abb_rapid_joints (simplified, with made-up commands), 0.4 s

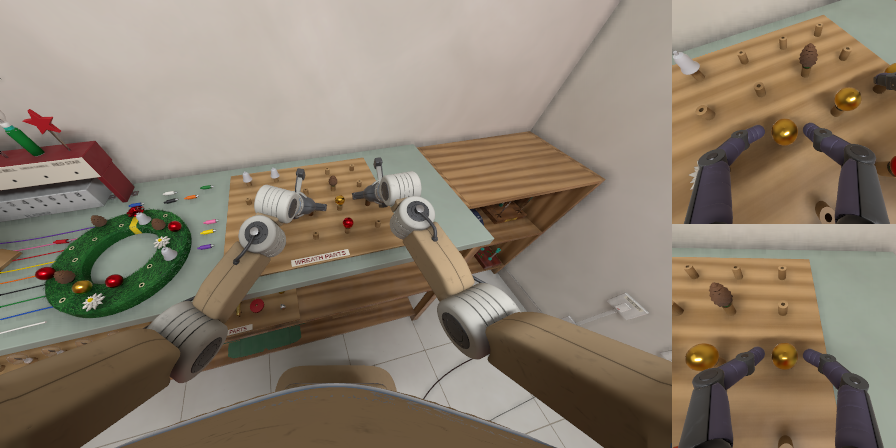R joints 36 -9 -21 73 10 -63 92, 624 -105 56, 69 13 -71, 19 -98 0, 44, tips 0 -31 146, 0 30 147. L joints 30 -6 -30 84 13 -68 96, 580 81 56, 69 -15 -71, -21 -98 0, 44, tips 0 31 146, 0 -30 146. Torso joints 477. Base. Head 0 50. Camera 101 0 542, 64 0 -77, 0 -100 0
T_ROB_R: MoveAbsJ [36.1,-8.9,-20.5,72.6,10.4,-63.3,91.8], v10, fine, tool0;
T_ROB_R: g_MoveTo 44.4;
T_ROB_R: Set_thumb [0.0,-30.8,145.8];
T_ROB_R: Set_index [0.0,30.2,146.6];
T_ROB_L: MoveAbsJ [30.1,-5.6,-29.7,84.3,13.5,-68.2,95.7], v10, fine, tool0;
T_ROB_L: g_MoveTo 44.4;
T_ROB_L: Set_thumb [0.0,30.5,145.6];
T_ROB_L: Set_index [0.0,-30.5,146.2];
Set_torso [477.0];
Set_base [0.0,0.0,0.0];
Set_head [0.0,50.1];

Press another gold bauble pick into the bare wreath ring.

T_ROB_R: MoveAbsJ [36.0,-8.8,-20.3,72.7,10.2,-63.4,91.7], v10, fine, tool0;
T_ROB_R: g_MoveTo 34.6;
T_ROB_R: Set_thumb [0.0,-25.8,145.8];
T_ROB_R: Set_index [0.0,25.2,146.6];
T_ROB_L: MoveAbsJ [30.2,-5.7,-29.9,84.1,13.6,-68.2,95.7], v10, fine, tool0;
T_ROB_L: g_MoveTo 36.6;
T_ROB_L: Set_thumb [0.0,26.5,145.6];
T_ROB_L: Set_index [0.0,-26.5,146.2];
Set_base [0.0,-0.1,0.0];
